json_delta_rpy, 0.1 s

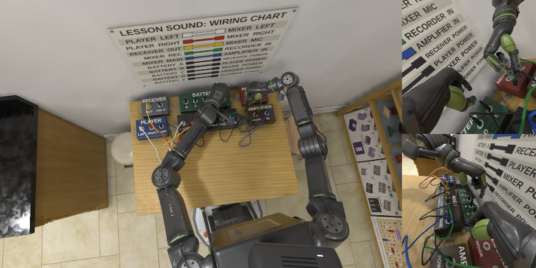R 598 -196 939, -28 37 -88, 63 77 12, 0, tips 15 41 125, 18 50 125, 6 45 63, -10 42 56, -22 41 51. L 669 -102 968, 36 -31 -88, -66 58 -48, 6, tips 15 -32 124, 16 -62 125, 7 -43 75, -10 -40 66, -21 -39 60. Base. Camera 291 120 1965, 20 -6 -98, -27 -96 0

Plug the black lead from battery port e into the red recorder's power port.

{"right": {"position": {"x": 3.7, "y": -4.0, "z": 4.0}, "rotation": {"roll": 0.5, "pitch": 3.0, "yaw": -2.9}, "ring": {"ring_x": 0.1, "ring_y": 1.4, "ring_z": -0.4}}}
